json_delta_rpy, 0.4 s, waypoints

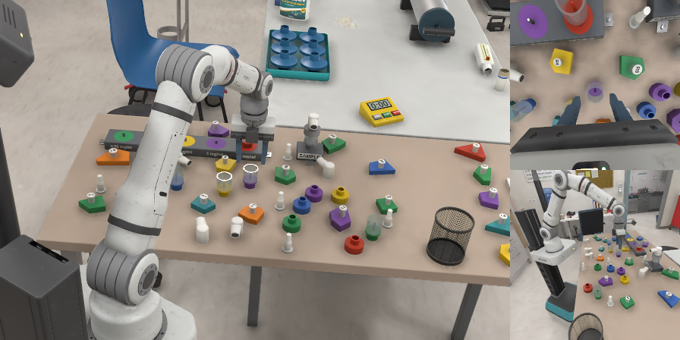R 629 62 91, 1 1 -100, 48 -88 0, 54. Base. Camera -646 -695 1109, 70 41 -58, 54 -84 5

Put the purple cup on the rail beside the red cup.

{"arm": {"position": {"x": 0.1, "y": -0.2, "z": -43.9}, "rotation": {"roll": -0.5, "pitch": 0.4, "yaw": 0.0}}, "base": {"forward": -0.3, "left": 0.0, "turn_left": 0.0}}
